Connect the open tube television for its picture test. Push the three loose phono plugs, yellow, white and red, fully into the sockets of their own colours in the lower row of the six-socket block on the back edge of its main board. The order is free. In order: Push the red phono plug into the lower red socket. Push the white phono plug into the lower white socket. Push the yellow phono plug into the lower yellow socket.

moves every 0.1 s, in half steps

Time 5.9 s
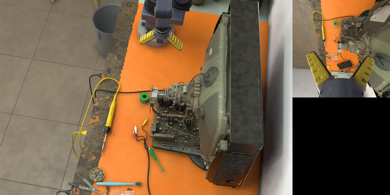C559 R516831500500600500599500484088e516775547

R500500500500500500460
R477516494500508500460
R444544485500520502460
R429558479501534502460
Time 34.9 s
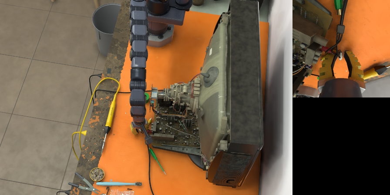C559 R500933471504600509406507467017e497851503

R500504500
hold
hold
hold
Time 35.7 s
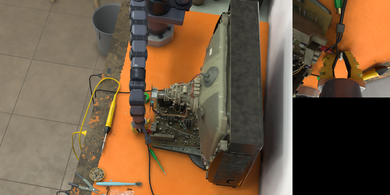C559 R500933471505599509406508467005e497850503

R500500502
hold
hold
hold
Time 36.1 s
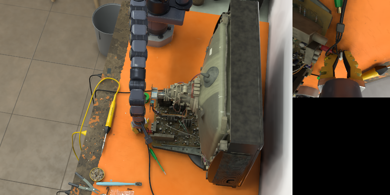C559 R500933471505599509406508467003e497850503

hold
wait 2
R500500500
R500496500
R500492500
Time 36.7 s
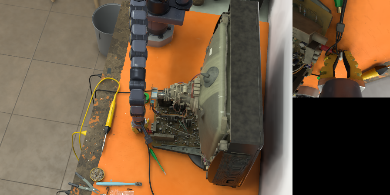C559 R500932472505599509406508467003e497850503

R500488500500500498500
R496486501504506482500
R489488504508516467500e435514507
R488492505508522457500
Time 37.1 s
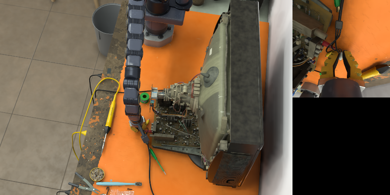C559 R499930472517598512406520472003e490850504

R491494504507526454500
R493496503503530453500
R495498503500532455500
R495498503499536459500
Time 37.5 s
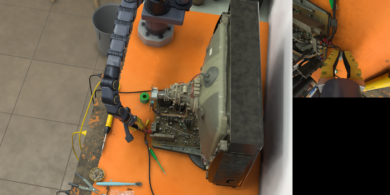C559 R498929473551586507414551493003e475856507

R495496503497538462500
R495496503494542466500
R495496503493544470500
R496496499494546474500e475504535
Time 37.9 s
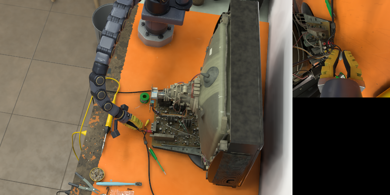C559 R497928473570570485432572514003e466857513

R498498501493548476500
R498500501494550480500
R500498502495550485500
R498498500496552489500
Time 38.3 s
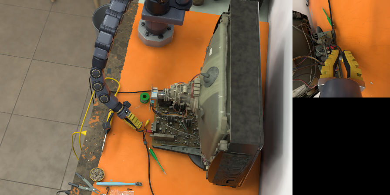C559 R496928474569558457452582533003e465857519

R500500500500554490500
R500500498504554493500
R501500496505552497500
R500500498508552500500
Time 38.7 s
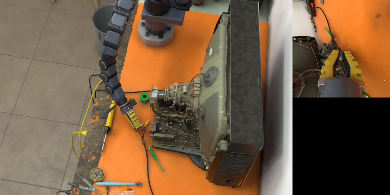C559 R496928474550556433473583549003e474853519

R500500498510552500500
R502502499512546501500e558482489
R503506497514538501500e556486489
R502504499510526500500e537490492
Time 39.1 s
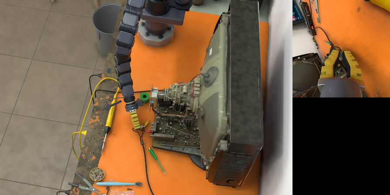C559 R496928473525562426491578562003e486850517

R500500498506514501500
R500500498
R500500498500502500500
hold
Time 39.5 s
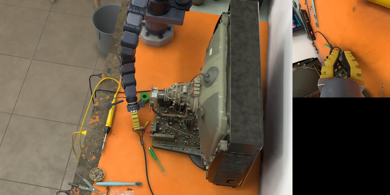C559 R497929473520564426495576564003e488849516

hold
hold
R494498501494482525500e502498500
R489496502488464551500e498496501
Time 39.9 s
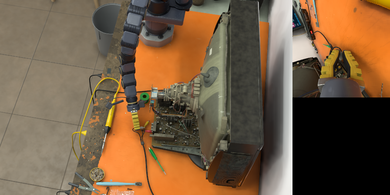C559 R496929473519564426486577563003e489849516

R486496499488458561500e493494503
R484498496488462559500e496496501
R488498491492474552500e500498498
R489498487495488538500e500498498
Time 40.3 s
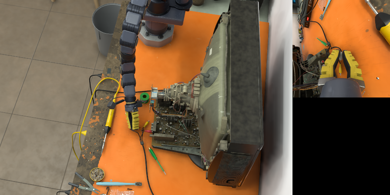C559 R493928472512564424441566547003e488848516

R494498490500508508500e494500501
R499500494503526480500
R505500497502538464500
R508500500502542457500
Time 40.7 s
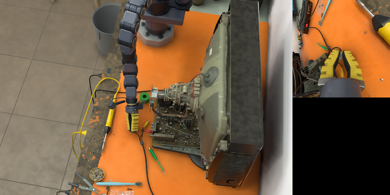C559 R493928470505564424454569556003e486848517

R509502504501540459500
R511502507500534465500
R509500504501522478500
R504500501501510488500
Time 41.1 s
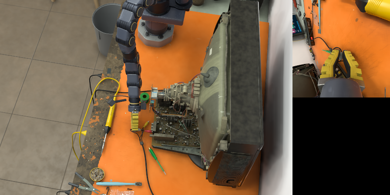C559 R495928471503564423487576563003e484849519

hold
R501502502500502498500
hold
R500500500
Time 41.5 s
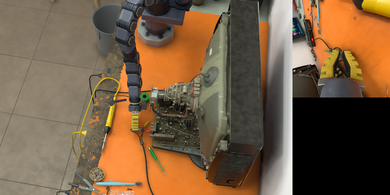C559 R495928472503564423491576564003e484849520

hold
hold
hold
R501502496499496504500
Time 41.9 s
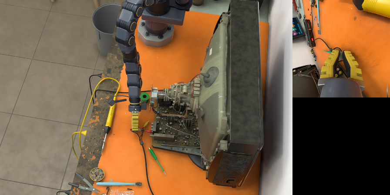C559 R495928471503564423491576564003e484849520

R502506492500492508500
R506506493
R510504494
R511502496e503504503
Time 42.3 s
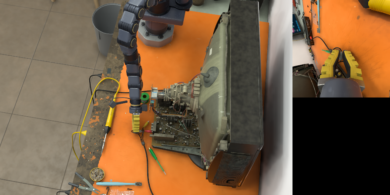C559 R496929470503564424486576563003e486850518

R510500500499504498500e498504508
R506498508500506492500
R504496511501508488500
R505494514500512484500
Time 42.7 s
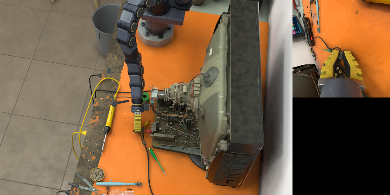C559 R498929471503564423492577564003e485851520

R509492514500514484500
R512494511501512488500
R511496505500510492500
R510498500501508496500
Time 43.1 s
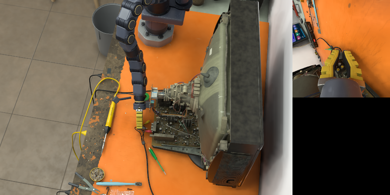C559 R500927474503564423505577564003e484850522

R506500499500504498500
hold
hold
hold
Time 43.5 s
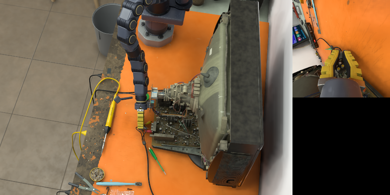C559 R501928474502564423507576564003e485850522

R500500500500502500500
hold
hold
hold
hold
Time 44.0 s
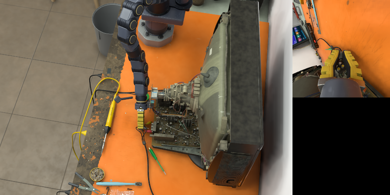C559 R501928474501564423508576564003e486850522

hold
hold
hold
R506498499
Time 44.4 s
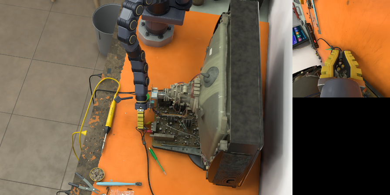C559 R501928473501564423508576564003e486850522

R511498498
R513500499
R513500499
R512500501
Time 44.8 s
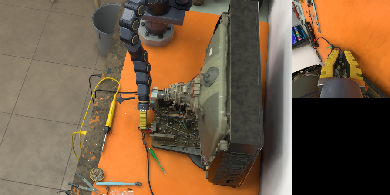C559 R504927473501564423508576564003e488850521

R510500500
R511500498
R509500498
R508500500
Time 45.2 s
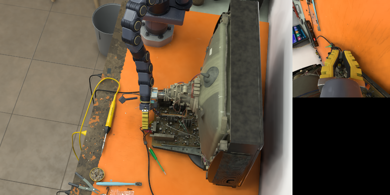C559 R506927473501564423508576564003e490850521

R508500500
R512500501
R513500499
R516500500
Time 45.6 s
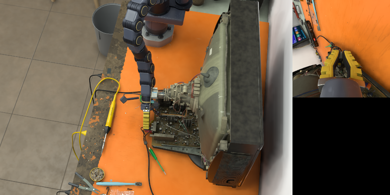C559 R507927473500564423508576564003e491850520

R521500499500496500500
hold
hold
R510498500
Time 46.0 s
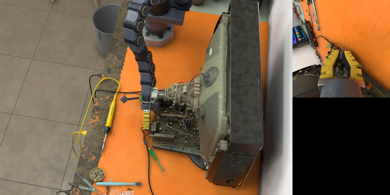C559 R507927473499564423508576564003e492850520

R502498500
R498498501
R496498501
hold
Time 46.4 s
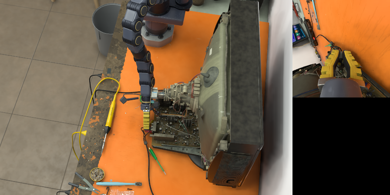C559 R507927473502564423507576564003e491850521

hold
hold
R496498501500502500512
hold
R498500501500500500500
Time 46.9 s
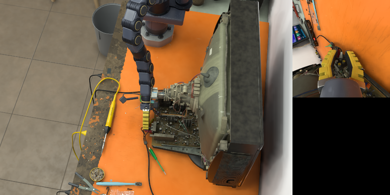C559 R506927473501564423507576564021e490850521

hold
R498498501499496496500
R494494507500492492500
R481492512498488489500
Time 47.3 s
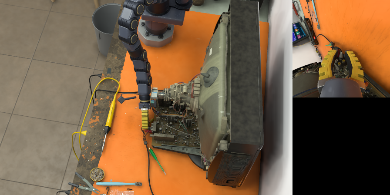C559 R505927474507564423508576564020e487850522

R465492510498486489500
R455494510498486489500
R452492513498488489500
R462490514497480495500
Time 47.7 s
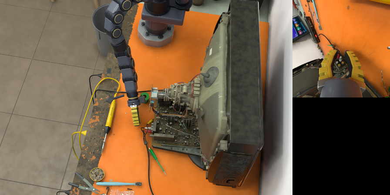C559 R496925477519562424507577564020e473850530

R481488510493466504500
R496490507491454512500
R503492505492448517500
R504494501493448519500
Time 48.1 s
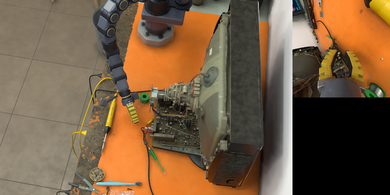C559 R494923478539560430478579557020e467848529

R506494501495450519500
R507496504499450520500
R506496501501450523500
R508496500503450523500
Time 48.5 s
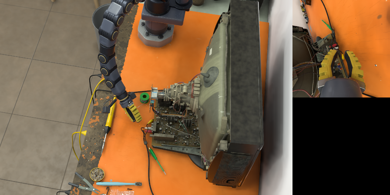C559 R496922478552567447447574542020e469843522

R510498502505452524500
R508498500507452524500
R510498502510454527500
R508498500514456528500
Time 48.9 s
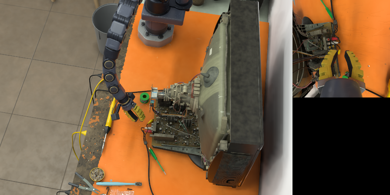C559 R498922479552580471422559523020e477839516

R508498500518458529500
R511500498519462531500
R510500500523466534500
R510500500523470532500
